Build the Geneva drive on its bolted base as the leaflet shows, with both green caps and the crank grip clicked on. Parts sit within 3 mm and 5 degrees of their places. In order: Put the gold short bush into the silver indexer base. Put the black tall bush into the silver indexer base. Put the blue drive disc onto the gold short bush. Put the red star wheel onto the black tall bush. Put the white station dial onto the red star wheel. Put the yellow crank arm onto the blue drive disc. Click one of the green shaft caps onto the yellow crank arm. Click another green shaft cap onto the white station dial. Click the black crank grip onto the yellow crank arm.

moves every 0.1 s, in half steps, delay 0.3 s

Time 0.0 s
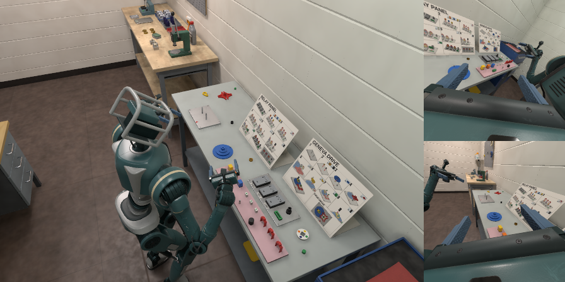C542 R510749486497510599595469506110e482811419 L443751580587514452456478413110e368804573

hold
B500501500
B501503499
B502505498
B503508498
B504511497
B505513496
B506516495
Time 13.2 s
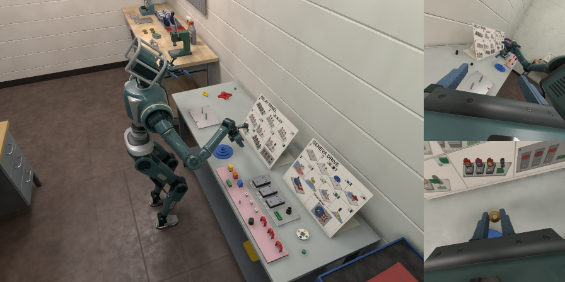C542 R538804589540590518543500410024e471788529 L446750703571514431435478428110e371804716

R441490591500486500500e528488530
R441490591500486500500e532482535
R442492588501486502500e533480539
R442492588501486502500e529488551
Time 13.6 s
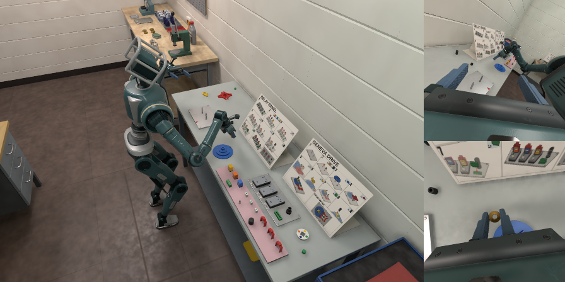C542 R527802606538590522551499414024e476789537 L446751703571514431435478428110e371805716

R442492588502486499500e529486558
R441490591502486499500e532476559
R441490591501486502500e530476566
R441492591501484502500e526474572
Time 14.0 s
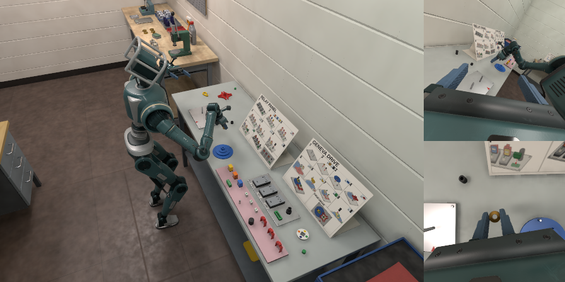C542 R515801626535590526560500420024e483785548 L446751703571514431435478427110e371805716

R442492588500484500500e520476574
R442490588500486500500e512480581
R442492588500486500500e510472581
R442492588500486500500e504472582
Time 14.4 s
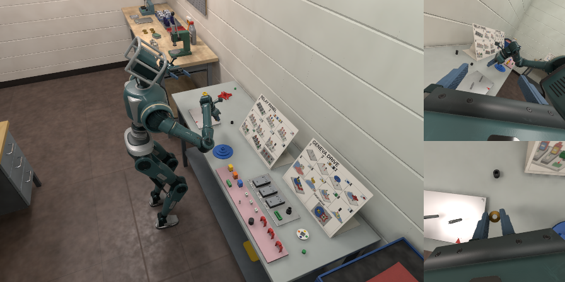C542 R502799646532590530568500427024e489779564 L446751703571514431435478428110e371804716

R442490588502486499500
R442492588503486501500
R446494581500488500500
R453498570500488500500
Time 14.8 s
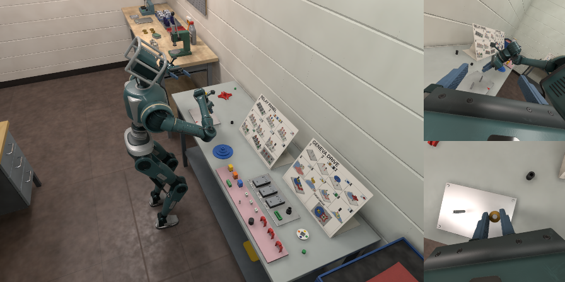C542 R489797666529590533576500435024e489774583 L446750703571514431435478427110e371804716

R467504550
R480508528502496499500
R491510512
R499510503
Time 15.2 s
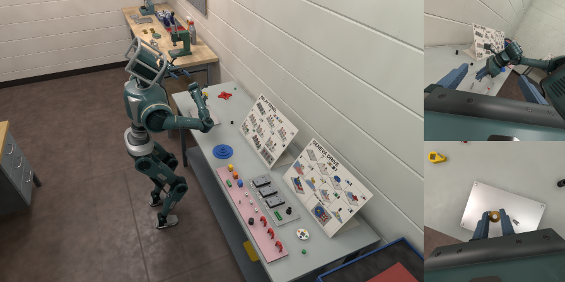C542 R478796683525590535581500442024e485772597 L446751703571514431435478427110e371804716

R502508499
R500506500
R500502500
hold
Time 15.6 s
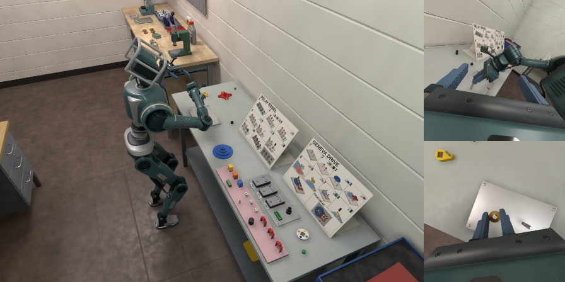C542 R477798685525590536582500443024e484773598 L446751703571514431435478428110e371804716

hold
hold
R504506501
R506512500
R504516501
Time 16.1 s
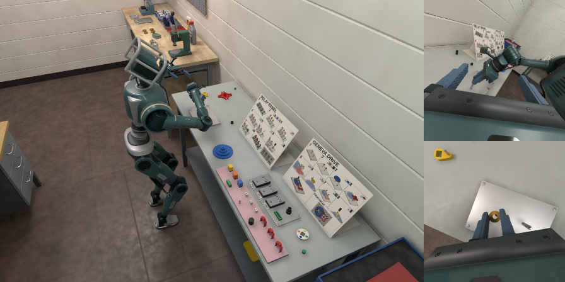C542 R477799685525590536582500443024e484773598 L446751703571514431435478428110e371804716

R502518499
R500518500
R500518500
R500528500
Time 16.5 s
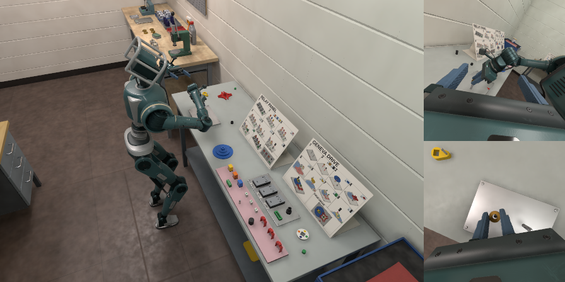C542 R478802685525590536582500443024e484774597 L446751703571514431435478428110e371804716

R500540500
R502546499
R502542499
R500532500
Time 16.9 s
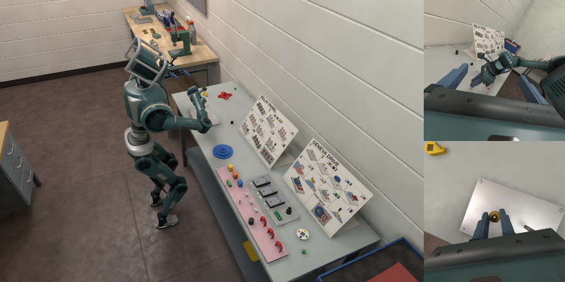C542 R478810685525590536582500443024e483777595 L446751703571514431435478428110e371804716

R500520500
R500508500
R500502500
hold
